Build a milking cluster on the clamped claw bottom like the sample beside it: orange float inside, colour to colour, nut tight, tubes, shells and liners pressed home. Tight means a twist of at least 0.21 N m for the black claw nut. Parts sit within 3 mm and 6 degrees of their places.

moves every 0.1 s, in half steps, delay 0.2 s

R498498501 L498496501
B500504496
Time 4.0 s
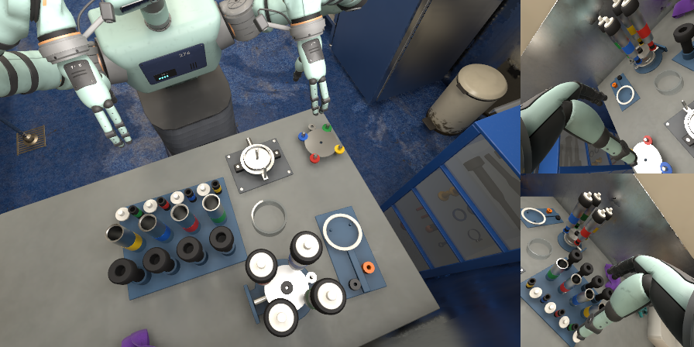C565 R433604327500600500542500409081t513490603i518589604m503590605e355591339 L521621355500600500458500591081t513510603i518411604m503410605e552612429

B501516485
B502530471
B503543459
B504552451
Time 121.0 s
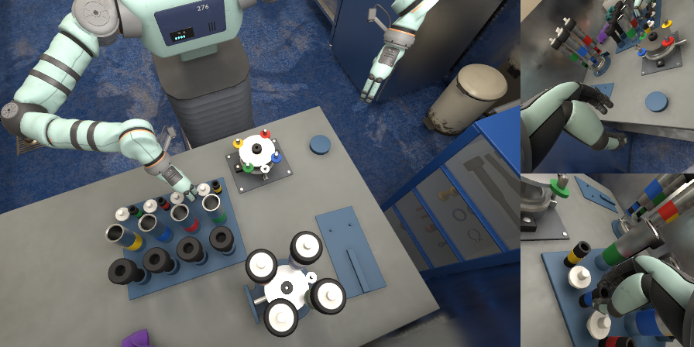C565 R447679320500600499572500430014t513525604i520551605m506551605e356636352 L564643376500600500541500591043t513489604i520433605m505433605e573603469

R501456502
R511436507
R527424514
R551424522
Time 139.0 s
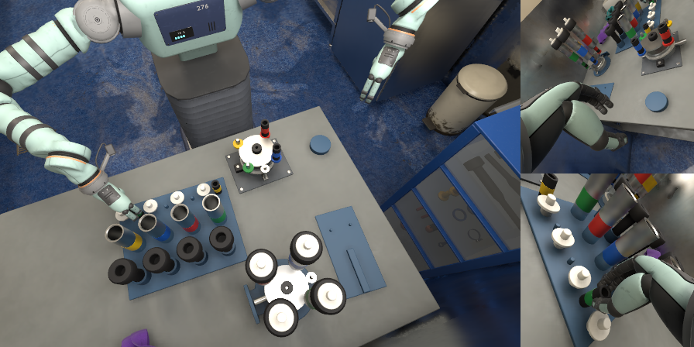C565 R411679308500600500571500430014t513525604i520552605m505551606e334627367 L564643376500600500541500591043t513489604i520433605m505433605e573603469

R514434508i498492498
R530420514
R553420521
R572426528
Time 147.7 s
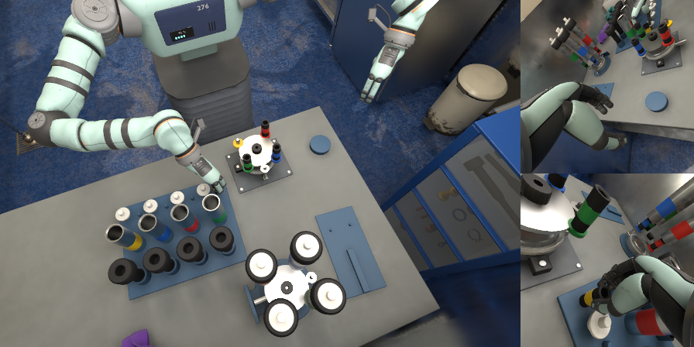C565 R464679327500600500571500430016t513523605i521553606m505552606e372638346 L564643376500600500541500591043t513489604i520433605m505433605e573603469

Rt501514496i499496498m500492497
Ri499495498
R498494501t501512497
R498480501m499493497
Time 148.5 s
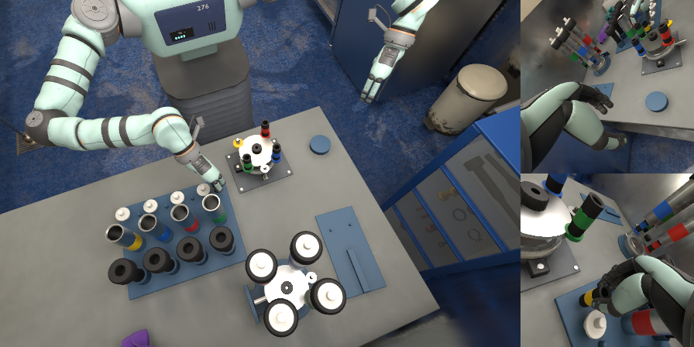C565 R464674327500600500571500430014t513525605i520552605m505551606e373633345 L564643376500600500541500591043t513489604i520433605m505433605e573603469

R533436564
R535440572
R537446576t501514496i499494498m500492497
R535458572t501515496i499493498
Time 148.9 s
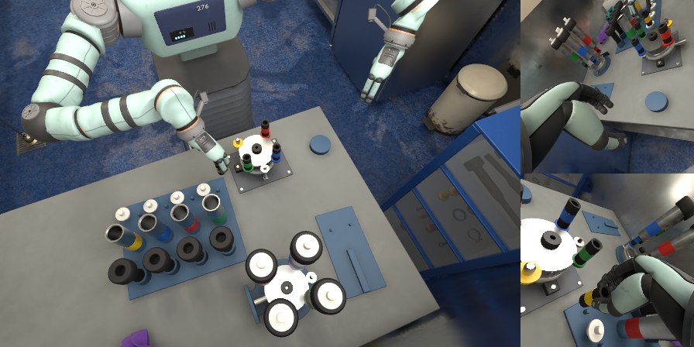C565 R472659341500600500571500430014t513525605i520552605m505551606e382624343 L564643376500600500541500591043t513489604i520433605m505433605e573603469

R530470564t501516495m500491496
R518490545
R510506527
R503508512t500513496i498494498m499492497
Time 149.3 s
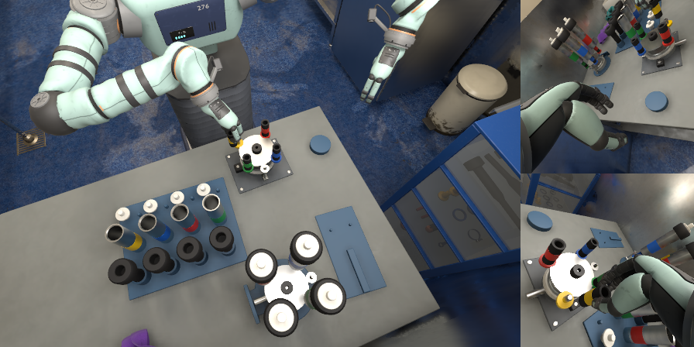C565 R478653354500600500571500430014t513525605i521552605m506551606e392617342 L565643376500600500541500591043t513489604i520433605m505433605e573603469

Rt500511497i499495498m499493497
hold
hold
R498500504
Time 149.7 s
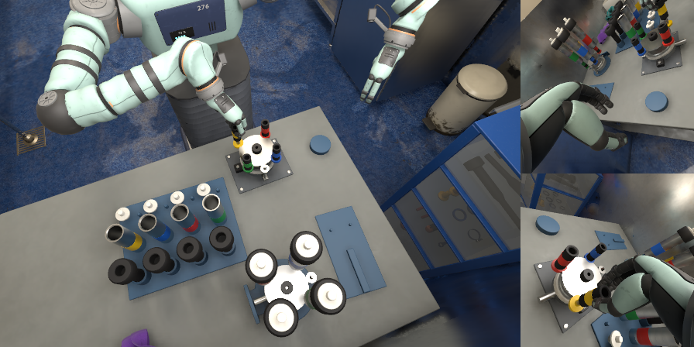C565 R479655356500600500571500430014t513525605i520552605m505551606e394618342 L564643376500600500541500591043t513489604i520433605m505433605e573603469

R498504504498500501500
R498512501
R498520501
R497524502
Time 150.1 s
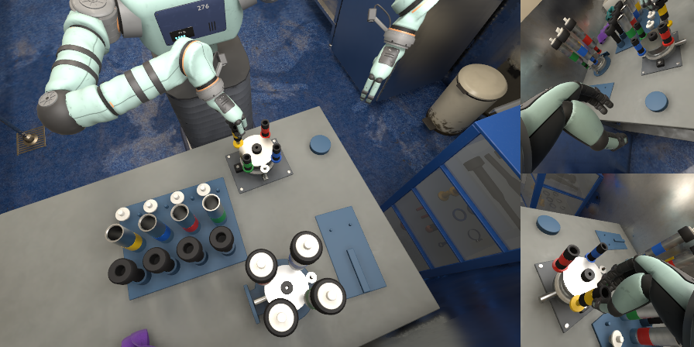C565 R479656356499600499571500430014t513525605i521552605m505551606e394619342 L565643376500600500541500591043t513489604i520433605m505433605e573603469

R497520502
hold
R498500501
R498500501t501513496
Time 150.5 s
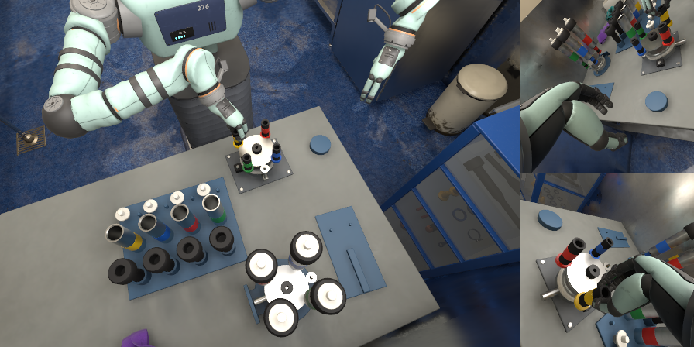C565 R479661356499600499571500430014t513525605i521552605m505551606e394622342 L564643376500600500541500591043t513489604i520433605m505433605e573603469

Rt501512496
Rt500510497i499496499m500495498
Rt500503499i500499499m500498499
R497496502t500499500i500501500m500501500
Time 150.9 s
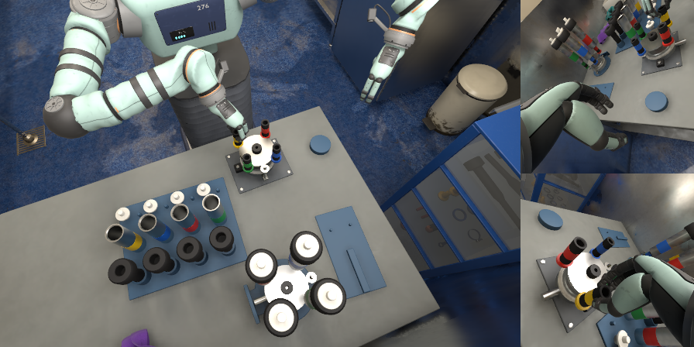C565 R479661356499600499571500430014t513525604i521552605m505551606e394622342 L564643376500600500541500591043t513489604i520433605m505433605e573603469

Rt500499500i500501500m500501500
R498494501t500498500i500502500m500502500
R498480501t500498500i500503500m500502500
R495466503t500495500i500506500m500507500
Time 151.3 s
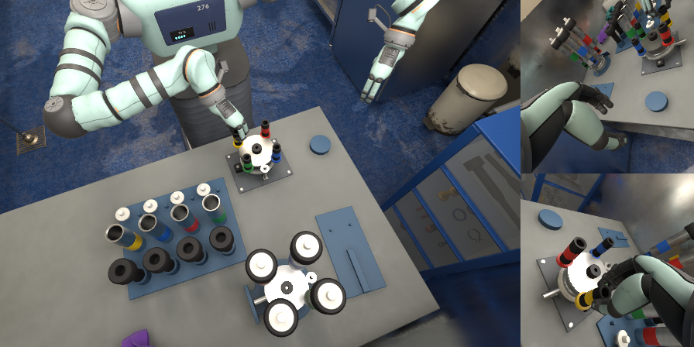C565 R479660356499600499571500430018t513523605i521554605m505553606e394621342 L565643376500600500541500591043t513489604i520433605m505433605e573603469

R485470514t500491500i500510500m500512499
R476482522i499508500m500510499e487494498
R477498519t500495500
R483512515502500499500
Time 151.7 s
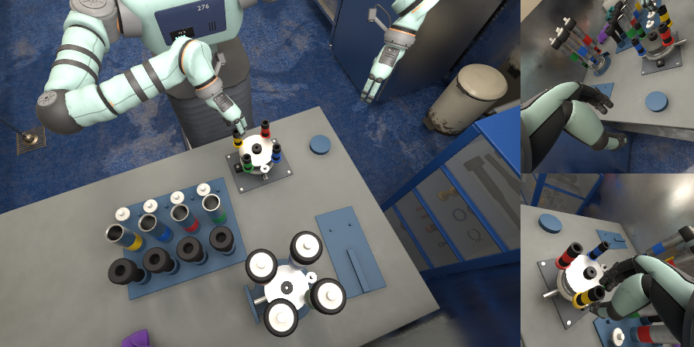C565 R477655358500600499571500430035t512516605i521563605m505563605e393618342 L565643376500600500541500591043t513489604i520433605m505433605e573603469

R490520511
R494528506
R497528502i500500501m501499501
hold
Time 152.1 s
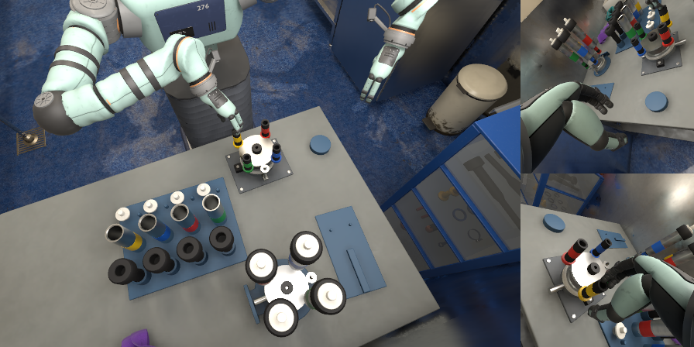C565 R475657360502600498571497430040t512514605i520566604m505566604e391619342 L564643376500600500541500591043t513489604i520433605m505433605e573603469

Rm501498502
Ri500498501
R497522502t500497500i500502501m501502502
R495502503t500491500i500510501m501509502
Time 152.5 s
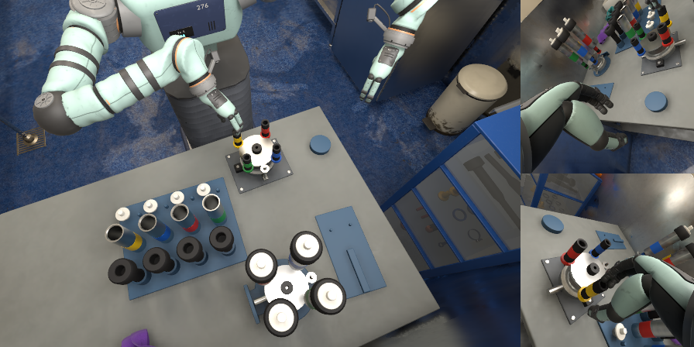C565 R475657360503600497571496430039t512513605i520565605m505565604e391620342 L564643376500600500541500591043t513489604i520433605m505433605e573604469

R494480501t500486500i500517500m501517501
R495460492505498504500i500517499m501518500
R488448481501494502500i500507499m500509499
R477452460500490500500i500499500m499500499
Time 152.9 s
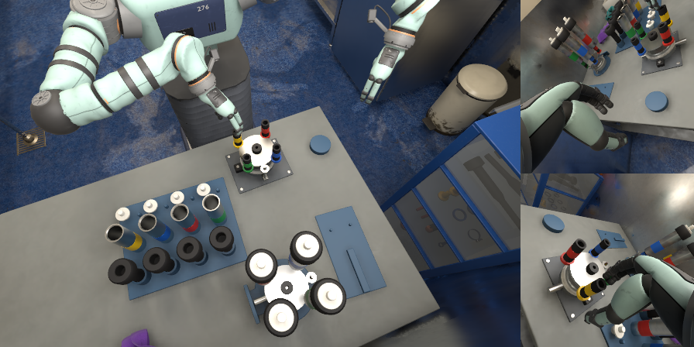C565 R474653359500600500572499430066t512502605i520581605m506580606e390616342 L565643376500600500541500591043t513489604i520433605m505433605e573604469

R467462436500488500500
R459474419500488500500
R459484410500486500500m500499500
R458492409500484500500e451538509
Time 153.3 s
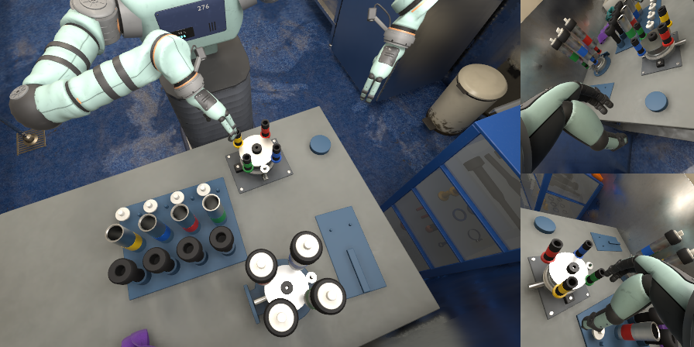C565 R468644346500600500577500437069t512499605i520580605m505581605e379616343 L564643376500600500541500591043t513489604i520433605m505433605e573603469

R458496409498484501500
R457502411498486501500
R457504411498486501500
R459510410498484501500
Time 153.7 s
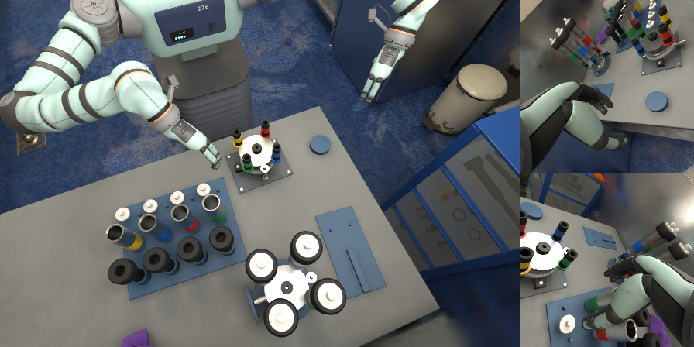C565 R460644325500600500584500446069t512499605i520580605m505580605e369622345 L564643376500600500541500591043t513489604i520433605m505433605e573603469

R461514414497486499500
R463518422499488498500
R467524436498490501500
R480528460498494501500
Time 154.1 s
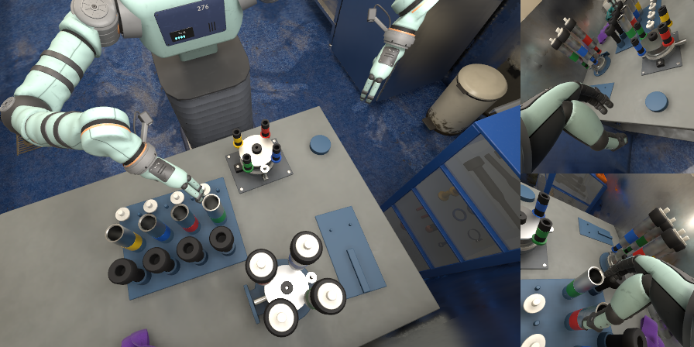C565 R451648304500600501590500457069t512499604i520580605m505580605e368627346 L564643376500600500541500591043t513489604i520433605m505433605e573603469

R492526484
R495516496498498501500
hold
R499498503
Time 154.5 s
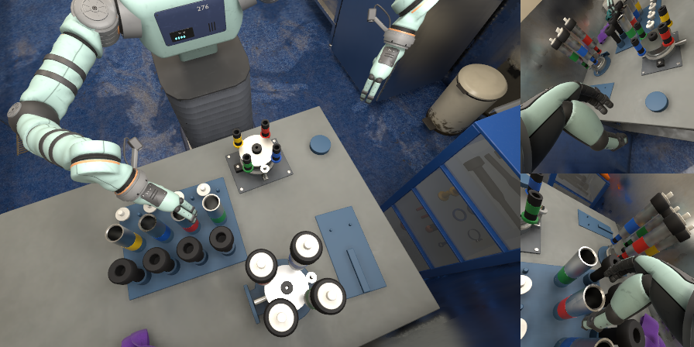C565 R449653300500600500591500459069t512499605i520580605m505580605e368630346 L564643376500600500541500591043t513489604i520433605m505433605e573603469

hold
hold
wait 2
R499496503
hold
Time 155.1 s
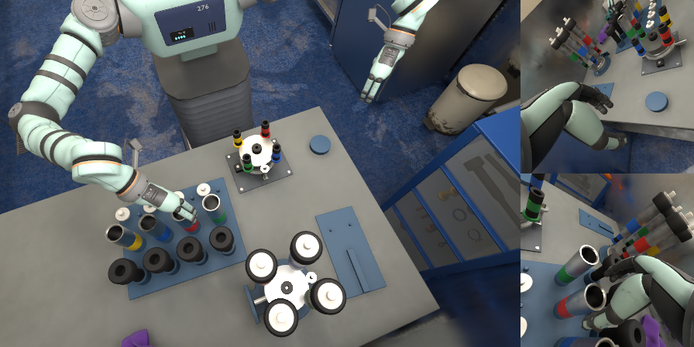C565 R449653300500600500591500459069t512499605i520580605m505580605e368630346 L564643376500600500541500591043t513489604i520433605m505433605e573603469

R499498503
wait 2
R498518501t500505500i500495500m500495500
R497540502
R497556502t500505500i500495500m500495500
R497562499499502498500t500505500i500495500m500495500
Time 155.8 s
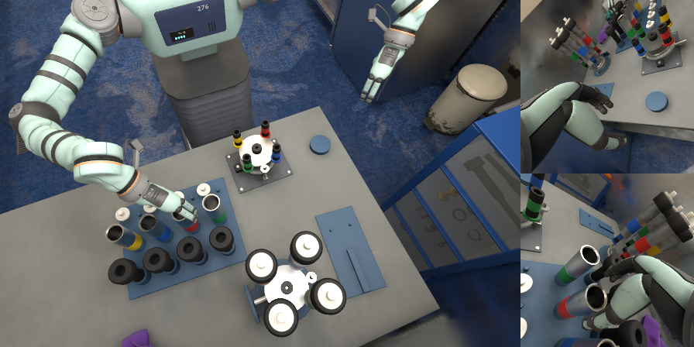C565 R449656300500600500591500459064t512501605i520577605m505578605e368633347 L564643376500600500541500591043t513489604i520433605m505433605e573603469

R497554499t500505500i500495500m500495500
R497538502t500504500i500495500m500495500
R498518504t500504500i500495500m500495500
Rt500504500i500495500m500495500
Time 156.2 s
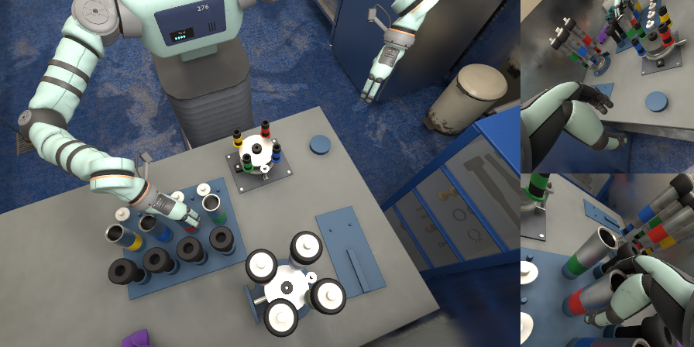C565 R449669300500600500591500458052t512507605i520571605m505572605e367639348 L564643376500600500541500591043t513489604i520433605m505433605e573603469

Rt500504500i500495500m500495500
Rt500504500i500495500m500495500
R498498501t500504500i500495500m500495500
Rt500499500i500499500m500495500
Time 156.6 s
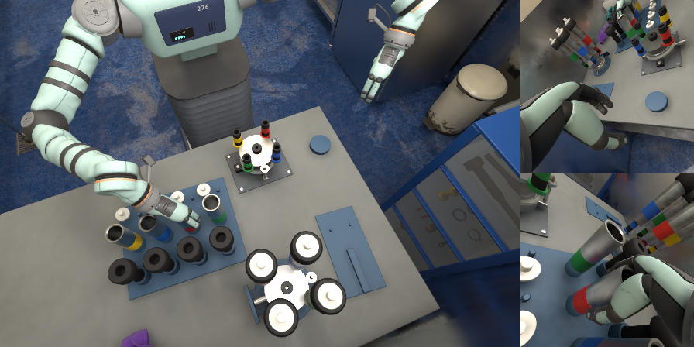C565 R449671300500600500591500458041t512512605i520565605m505565605e367640348 L564643376500600500541500591043t513489604i520433605m505433605e573603469

Rt501505500i500498500m500498500
Rt501516498i499493499m500494498
Rt502526494i499488497m500489496
Rt502525493i499487497m500488496
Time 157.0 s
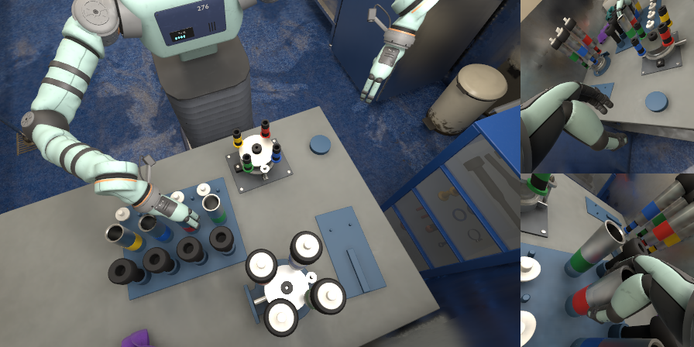C565 R449671300500600499591499458038t513513605i520563605m505563606e367640348 L564643376500600500541500591043t513489604i520433605m505433605e573603469

Rt502527492i498484496m500485495
R498494501t502526492
R498478501
R499458503
R499438506
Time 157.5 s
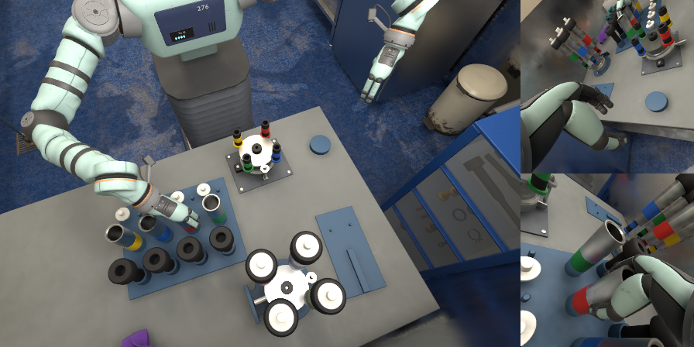C565 R449669300500600500591500458034t513516604i520562605m506563605e367639348 L564643376500600500541500591043t513489604i520433605m505433605e573603469

R500430512
R504434533
R511442556
R520448577
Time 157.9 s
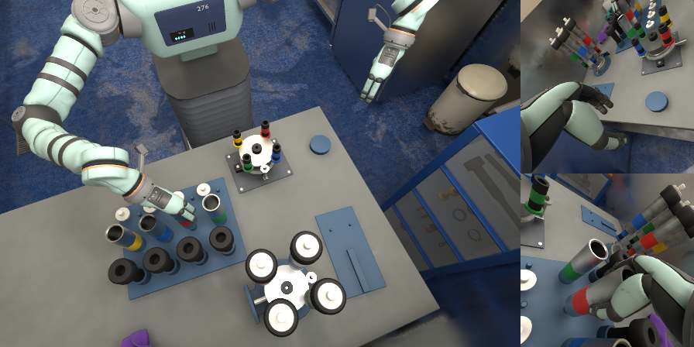C565 R450656303500600499591500458034t513516604i520562605m506563605e366632347 L564643376500600500541500591043t513489604i520433605m505433605e573603469

R527450589502498499500
R532454593
R535458594
R541460592
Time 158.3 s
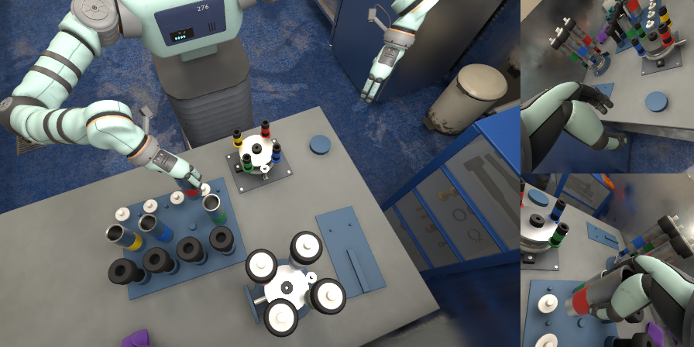C565 R456645324500600499591499459034t513516604i520562605m506563605e365625347 L564643376500600500541500591043t513489604i520433605m505433605e573603469

R545462592
R551464590e557472486
R557464585
R564466580
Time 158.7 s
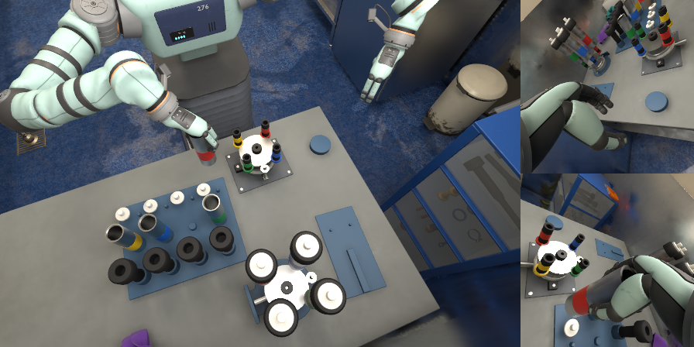C565 R467638344500600500591500459034t513516604i520562605m506563605e373618344 L564643376500600500541500591043t513489604i520433605m505433605e573603469

R570468574500500500500
R578474565
R584480556
R581492539
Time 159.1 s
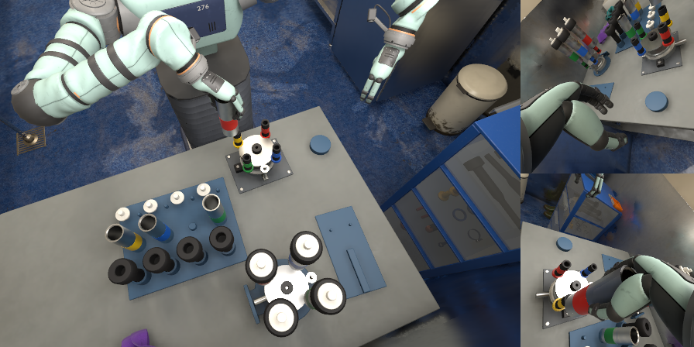C565 R481633358500600500591500458034t513516604i520562605m506563605e392609343 L565643376500600500541500591043t513489604i520433605m505433605e573603469

R572504526e579510510
R550516512
R524524501
R506516499
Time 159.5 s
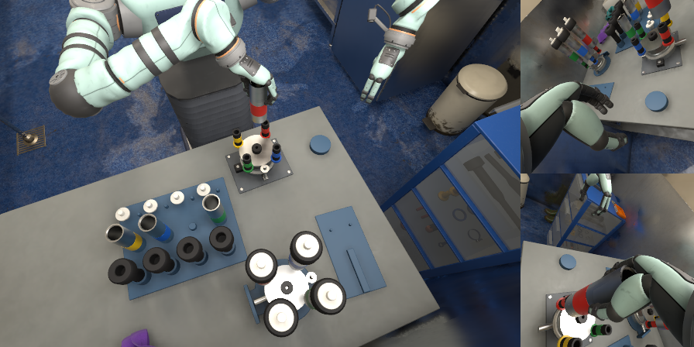C565 R497634364499600500591500459034t513516604i520562605m506563605e409608345 L565643376500600500541500591043t513489604i520433605m505433605e573604469

hold
hold
hold
R496498500499500498500
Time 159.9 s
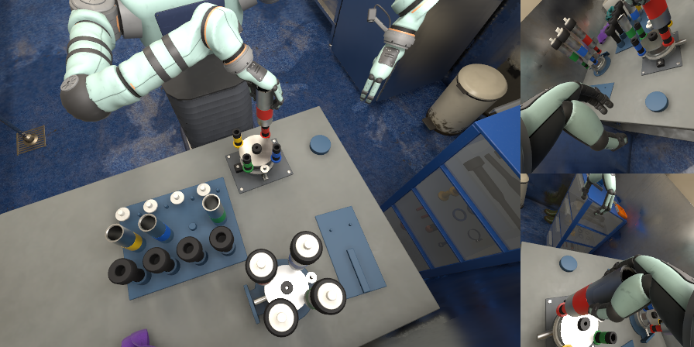C565 R498637364500600500591500459034t513516604i520562605m506563605e410610345 L564643376500600500541500591043t513489604i520433605m505433605e573603469

R496502500
R496514500499500498500
R497524502
R497516502
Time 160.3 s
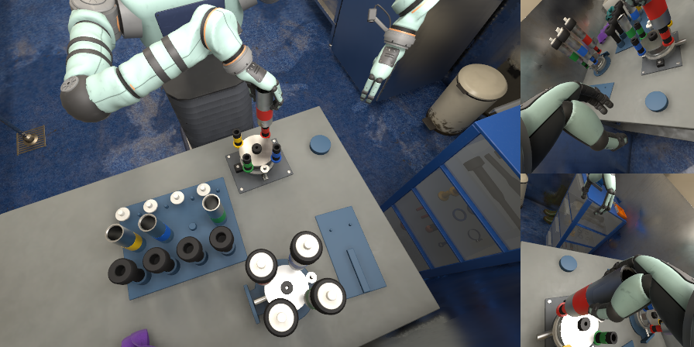C565 R498639363501600499591499459034t513516604i520562605m506563605e409612345 L565643376500600500541500591043t513489604i520433605m505433605e573603469

R497504502
Rt501526492i499485497
hold
R497500502
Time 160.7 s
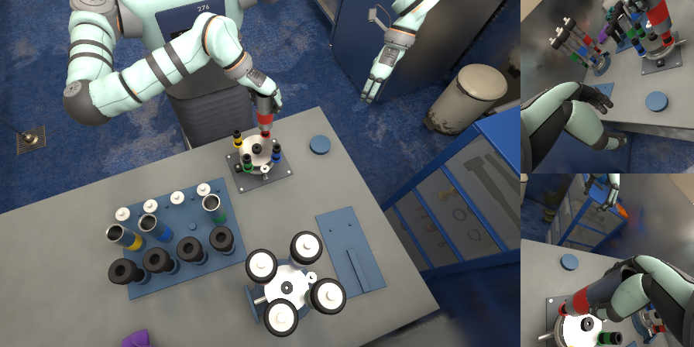C565 R498641364501600499591498459034t513516604i521562605m506563605e409613345 L565643376500600500541500591043t513489604i520433605m505433605e573603469

R497510502
R497520502
R496528500
R497536499
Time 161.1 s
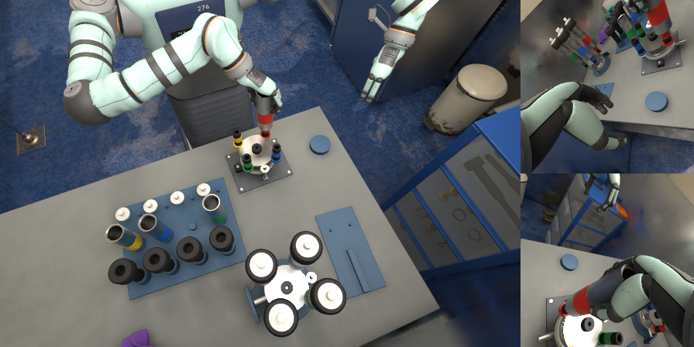C565 R498642364502600498591498459034t512516604i521562605m506563605e409614345 L564643376500600500541500591043t513489604i520433605m505433605e573603469

R497534499
hold
hold
hold
R496514498t502513498i498493499m499492499
